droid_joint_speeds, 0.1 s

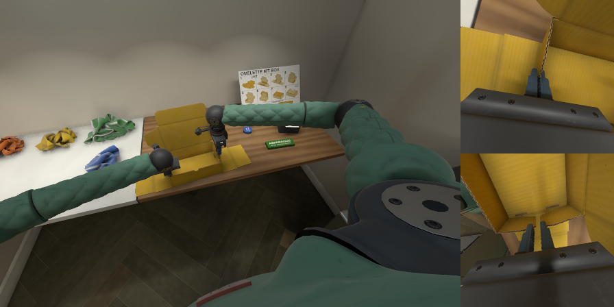R joints 63 55 -79 110 71 -84 -27, 703 -284 78, 0 0 -100, 99 -15 0, 14. L joints 65 28 -93 106 35 -75 79, 743 -37 33, 49 -7 -87, -14 -99 0, 3. Torso joints 858. Camera 133 -41 717, 60 -33 -73, -48 -88 0

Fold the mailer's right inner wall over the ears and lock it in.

[0.05, 0.03, 0.05, 0.06, 0.05, -0.07, 0.09, 0.93, 0.00, 0.00, 0.00, 0.01, 0.00, 0.00, 0.00, 1.00, 0.000]
